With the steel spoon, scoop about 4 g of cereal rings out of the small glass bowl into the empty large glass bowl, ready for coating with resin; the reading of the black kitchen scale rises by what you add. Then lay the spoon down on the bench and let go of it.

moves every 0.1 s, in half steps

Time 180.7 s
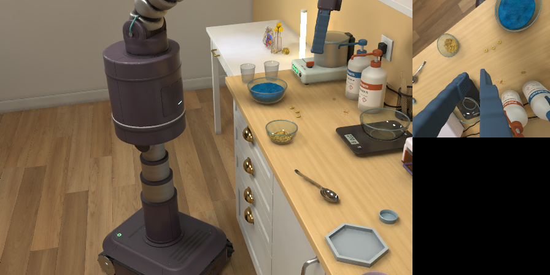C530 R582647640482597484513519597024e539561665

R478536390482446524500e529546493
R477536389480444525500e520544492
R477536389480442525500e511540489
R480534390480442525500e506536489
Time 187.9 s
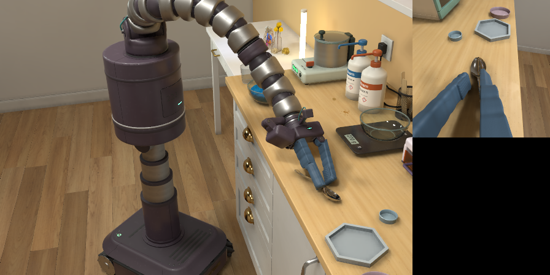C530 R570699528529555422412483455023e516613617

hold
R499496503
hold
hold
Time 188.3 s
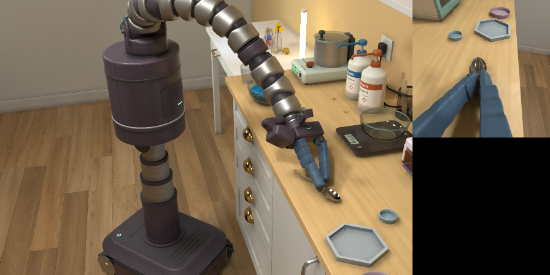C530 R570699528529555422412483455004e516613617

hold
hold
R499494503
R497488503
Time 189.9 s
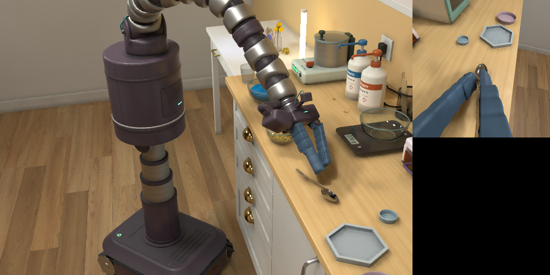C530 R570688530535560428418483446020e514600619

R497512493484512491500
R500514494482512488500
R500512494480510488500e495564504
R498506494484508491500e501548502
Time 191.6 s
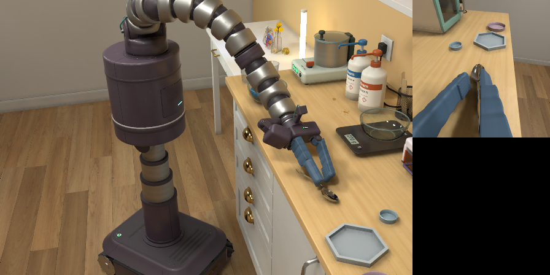C530 R570695528531543415411482458024e514617620

R499508503
R499508503
R499508503
R499506503
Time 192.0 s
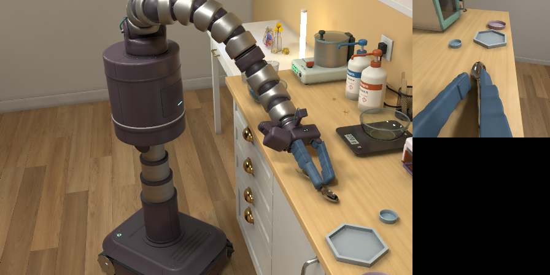C530 R570697528531543415411482458024e514620620

R499502503
R499500503
R499498503
R499500503
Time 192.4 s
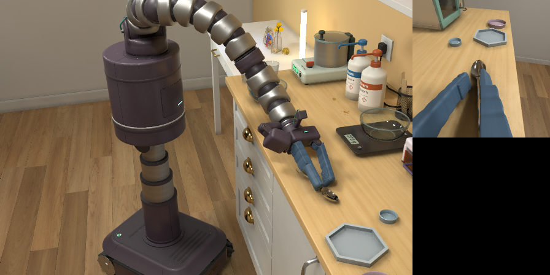C530 R569699528531543415411482458024e514621619

hold
R499496503
hold
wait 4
R503496503
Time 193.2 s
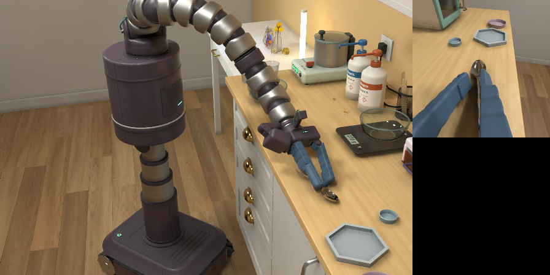C530 R569699528531543415411482458024e514621619

R509496505
R507496506
hold
hold
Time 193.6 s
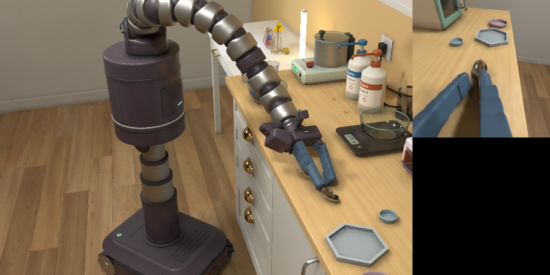C530 R571699529531543415411482458024e515621620

hold
R499496503499500498476
hold
hold
hold
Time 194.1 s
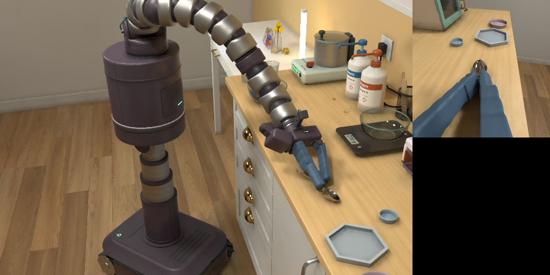C530 R571699529532543415411483458006e514621620

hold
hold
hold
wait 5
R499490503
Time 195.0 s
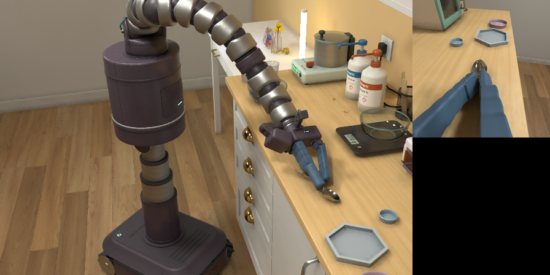C530 R571699529532543415411483458005e514621620

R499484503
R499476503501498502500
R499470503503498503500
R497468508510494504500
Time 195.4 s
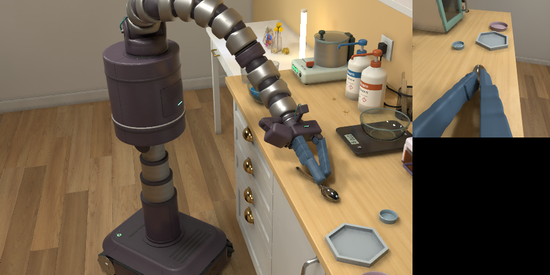C530 R571694529533544417412482456006e515616621

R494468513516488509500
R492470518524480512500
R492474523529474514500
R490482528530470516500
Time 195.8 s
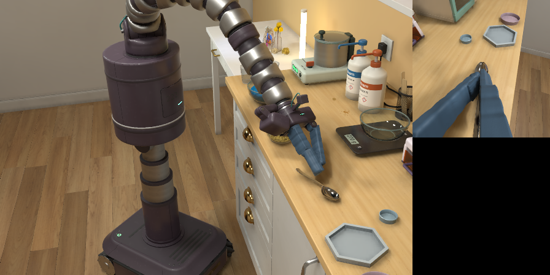C530 R569689533541560431422484440000e511602620

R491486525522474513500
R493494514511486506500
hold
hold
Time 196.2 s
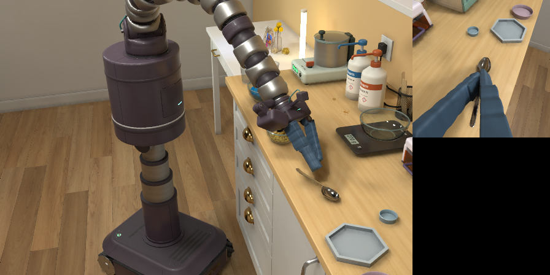C530 R568688535544567440429485432000e507595617

R500496500505510491528
R501494497510524481500
R505492496519542467500
R506492493525556455500
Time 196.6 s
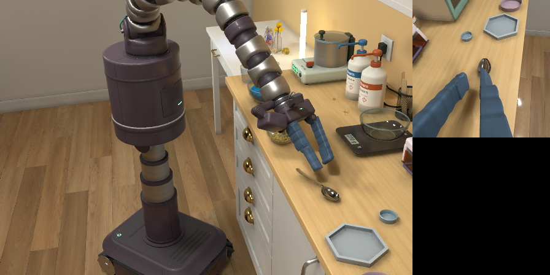C530 R569688534542565437414507449028e509596617

R504492488529566450500
R506494489532570446500
R507498491534572444500
R504498490532572444500
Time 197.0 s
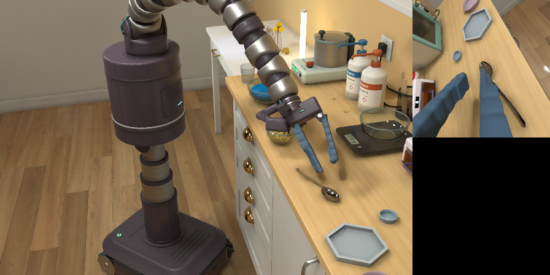C530 R571688531535565433414551504028e514595616

R504496488532570444500
R504496490532572444500
R504498490532572444500
R506500489532570444500
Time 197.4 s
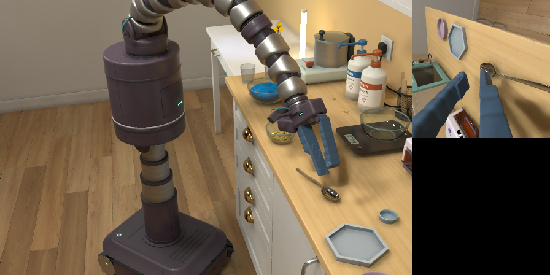C530 R572688528527569433459571557028e518596614

R508496488532570444500
R506492489530570445500
R506488489532572444500
R508488488530570445500
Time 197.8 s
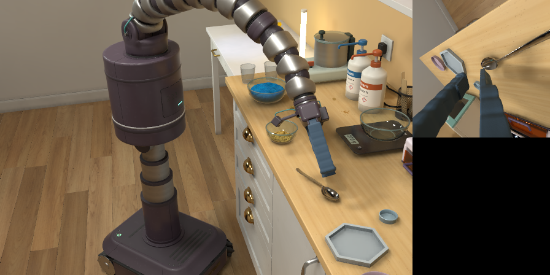C530 R574688526523575438525557578028e521596611

R504496490532572444500
R506498489529570443500
R506508489530568445500
R507512491526560451500
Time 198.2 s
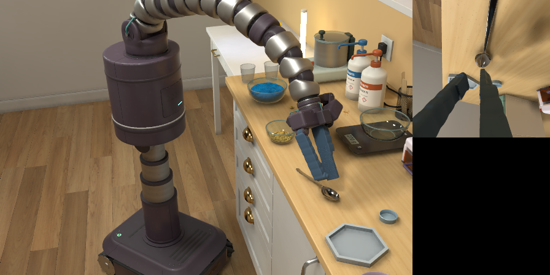C530 R575690524524580444580517558028e521599607

R503510492518544463500
R503508497510528477500
R502502499506514487500
hold
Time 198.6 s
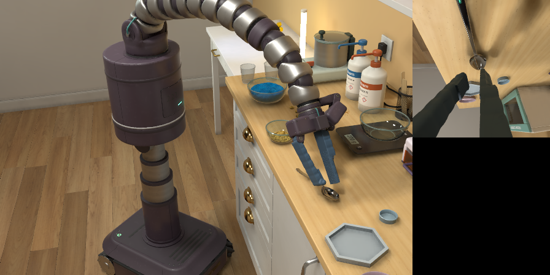C530 R576692523526580446590499543028e521602605

hold
hold
hold
R495500504
R494504507
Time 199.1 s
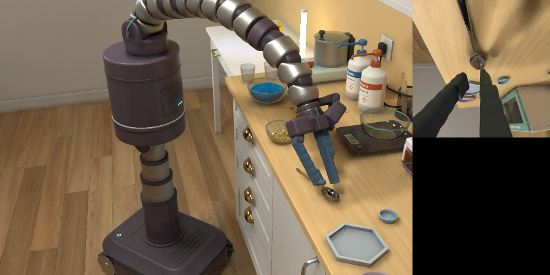C530 R576692523526580446590500543028e521602605

R492504507
R490504508
R491506510
R493506509499498503500
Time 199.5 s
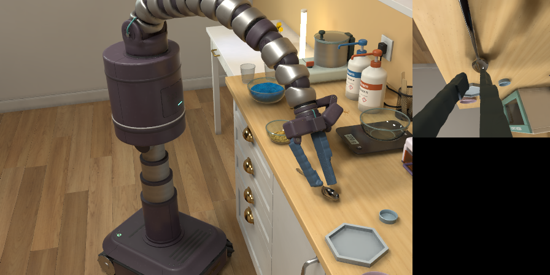C530 R574694524526580446590500543028e520601606

R494504507
R494502507
R493500505
R497502503
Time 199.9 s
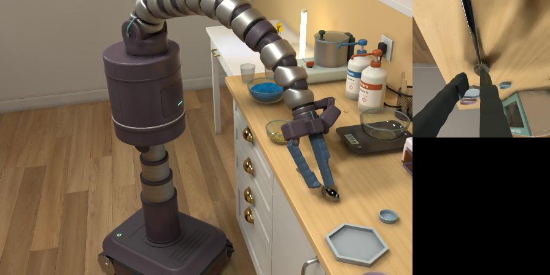C530 R573696525526580446590501544028e520602606

R499504503
R498504501
R498502501
R499502503
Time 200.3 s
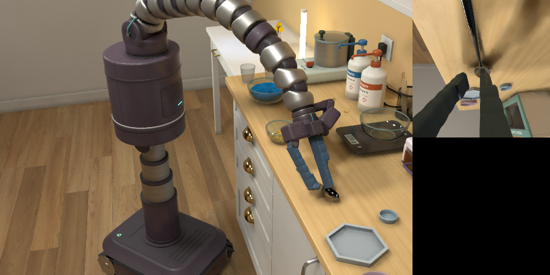C530 R573697525526580446590501544028e520603606

R499500503
R499500503
R499500503
R499502503
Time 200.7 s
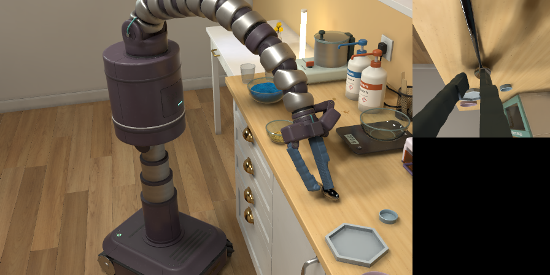C530 R573698525526580446590501544028e520604606

hold
R499500503
R497500503
R497502503
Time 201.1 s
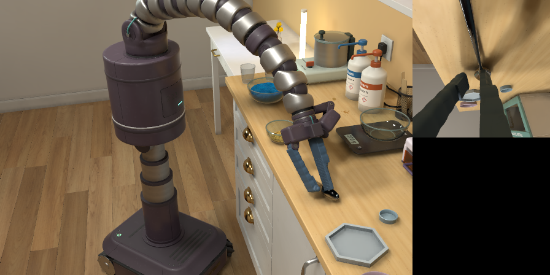C530 R573699525526580446590501544028e520604606

R499502503
R499496503
hold
hold
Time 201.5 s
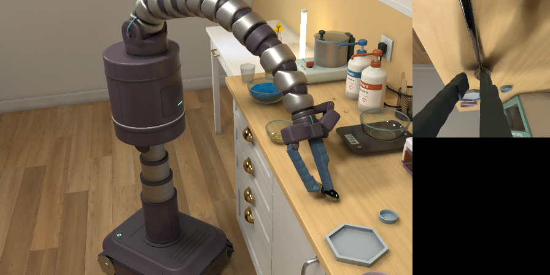C530 R573699525526580446590501544028e520604606

hold
hold
hold
hold
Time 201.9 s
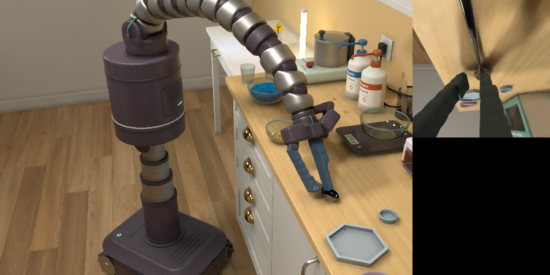C530 R573699525526580446590501544028e520604606

R498498501
R501498502
R501500504500498500500
R503500512503494501500
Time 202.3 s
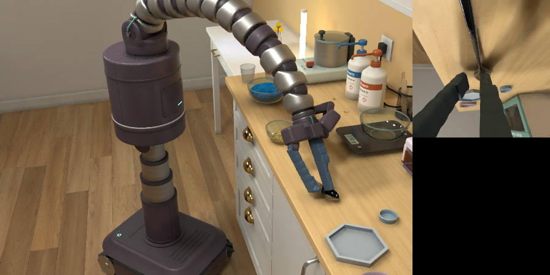C530 R573699525526580446589501545028e520604606

R504502522505488502500
R506504530508482503500
R507508540510478504500
R510510546511474506500
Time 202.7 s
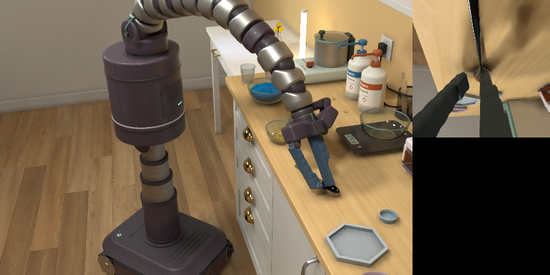C530 R575700532531583454582501557028e518602604

R508512548512472508500
R507514549512470508500
R505516552512470508500
R500518554513472510500
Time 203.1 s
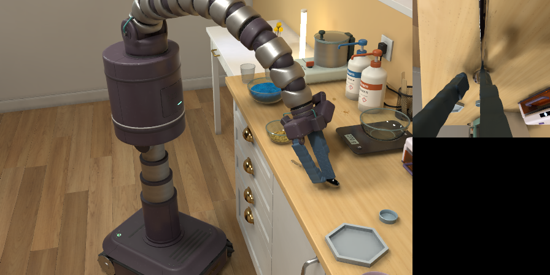C530 R577700541534588467569501573028e516599603

R498518555511472511500
R497518553511470513500
R494518554512472515500
R491516553512472515500
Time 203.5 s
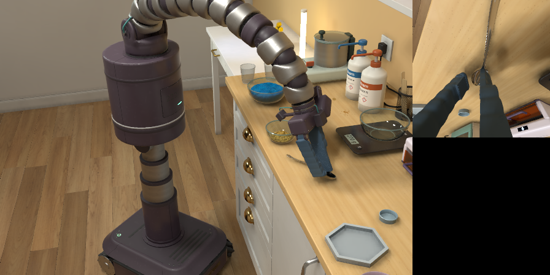C530 R577700551530593480552501585028e516598602

R485516553512474515500
R479516551510474515500
R477514550509474518500
R472514550510476520500
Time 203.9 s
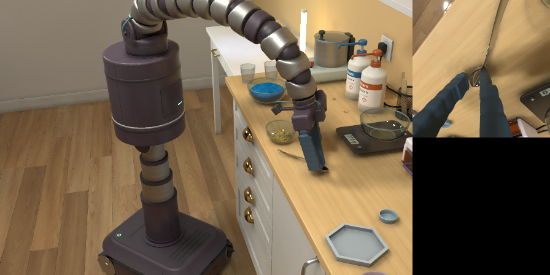C530 R573701560522597491535501594028e517597603

R469512542508478520500
R465510537508480520500
R466508533507482519500
R474506526505486513500
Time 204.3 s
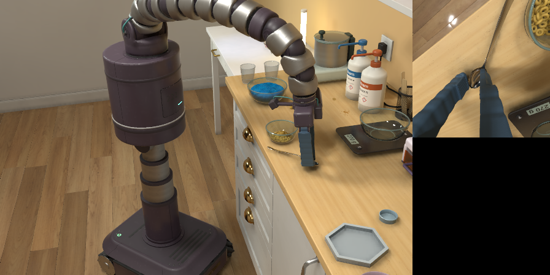C530 R567701567509600497521501598028e518598604

R480504519504490511500
R487504510
R495504504501498504500
hold
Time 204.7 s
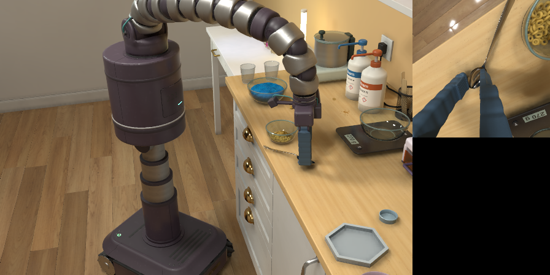C530 R565702569505600499518500598028e519599604

hold
R497494503
R497492503
R496486501499508498500
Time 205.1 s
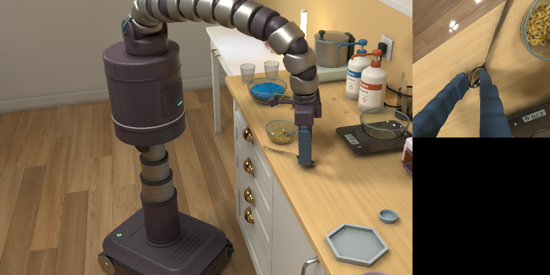C530 R565701569505600499518500598028e519598604

R496482501500518500500
R495482504501532502500
R497488503501542502500
R494492502501550502500
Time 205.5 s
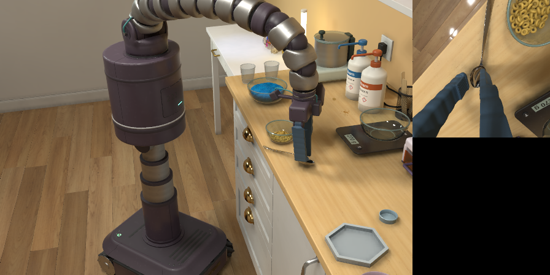C530 R564698569504600498544500590028e520595605

R496492500501550502500
R498492501501536502500
R498494501501524502500
R498496501500512500500
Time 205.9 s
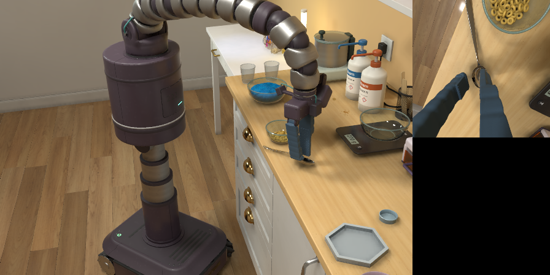C530 R564698569503600498565500576028e521595606

hold
R499496503
hold
hold
R499498496500502500500
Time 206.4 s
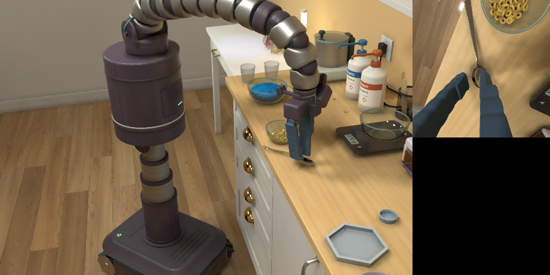C530 R564698569503600498565500576028e521595606

R497502493498504501500
R497504493498504501500
R498504494500504500500
R498504494500504500500
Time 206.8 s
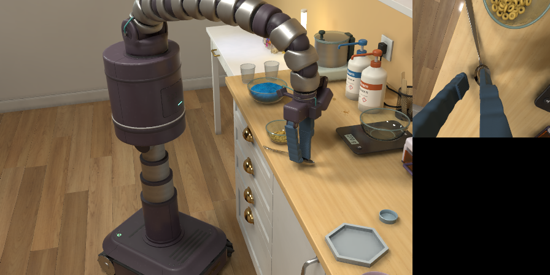C530 R563699567502600498568500573028e521597605

R499504496
R500502500
R500500500
R500500500
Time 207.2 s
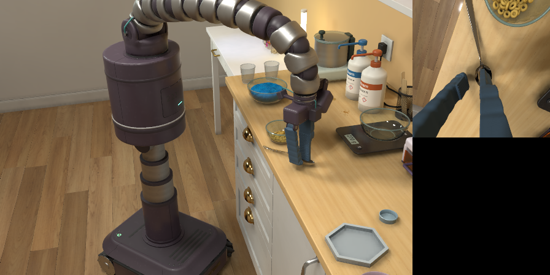C530 R563700566502600498568500573028e521598604

R499500503
R499500503
R501500502
R498502501
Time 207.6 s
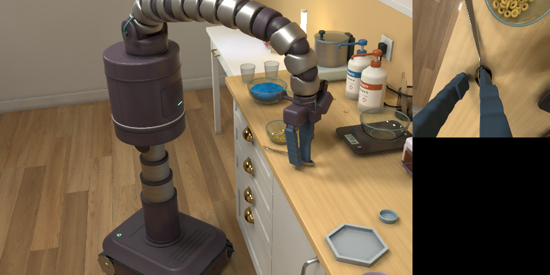C530 R563701566502600498568500573028e521599604

R498502501
R499496503
hold
hold
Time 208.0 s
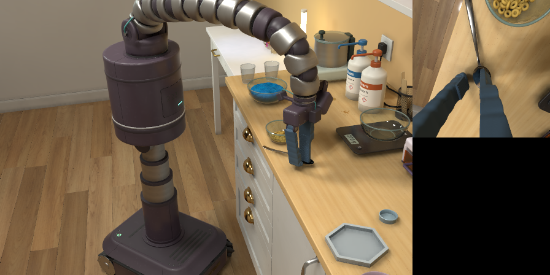C530 R563701566502600497568500573028e521599604

hold
hold
hold
hold
R500498500
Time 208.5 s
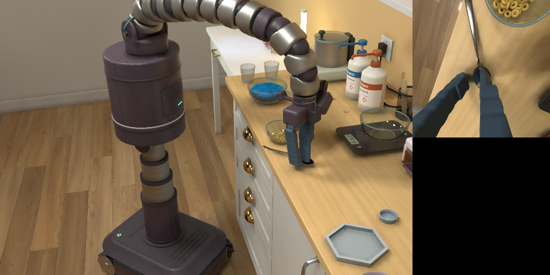C530 R563701566502600497568500573028e521599604

R500500500
R499500503500498500500
R499502503500492500500
R499500503500486500500
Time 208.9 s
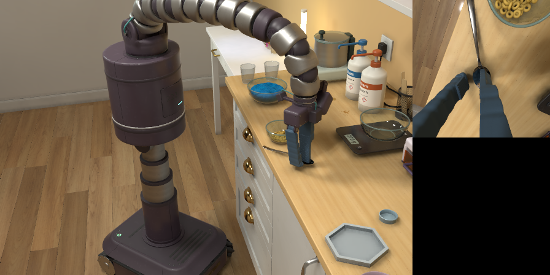C530 R563702566502600498565500576028e521600604

R499500503500482500500
R497500503499476498500
R497500503499472498500
R497500503500470500500
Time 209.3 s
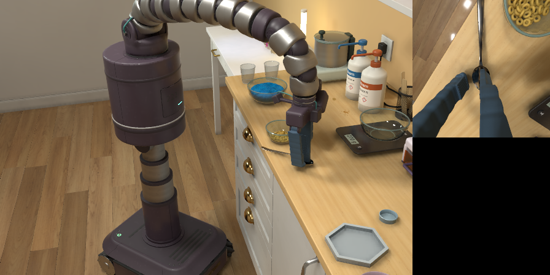C530 R563702567503600498550500587028e520599604

R498502505500470500500
R498500505500470500500
R498500505500470500500
R500500504500472500500
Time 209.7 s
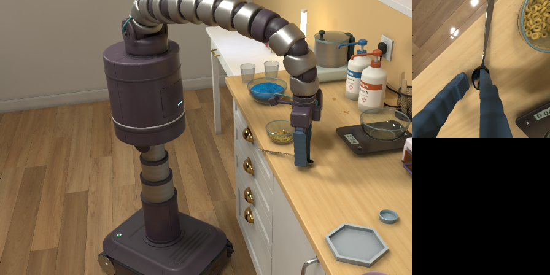C530 R563702567503600499530500596028e520600603

R500500504500472500500
R498500505499470498500
R498502505499470498500
R498500505500470500500
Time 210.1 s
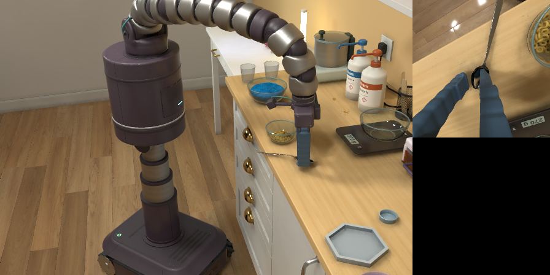C530 R563702568503600499508500600028e519600603

R500500504500470500500
R498500505500472500500
R496500506500470500500
R497502508502470499500
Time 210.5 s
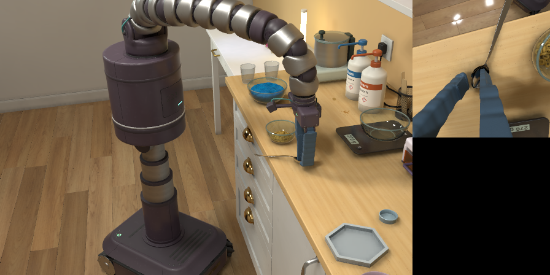C530 R563702568504600500485501599028e518601602

R497502508502472499500
R496502506501474502500
R496502506501478502500
R498502505500484500500
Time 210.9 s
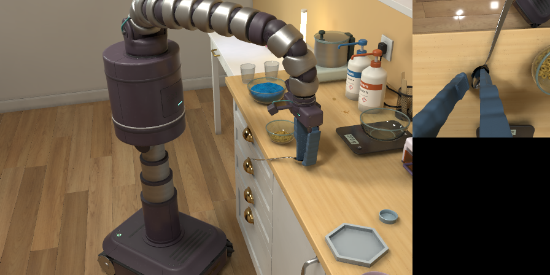C530 R563702569503600501468500595028e517603601

R498502505500490500500
hold
hold
hold
R498502505500496500500
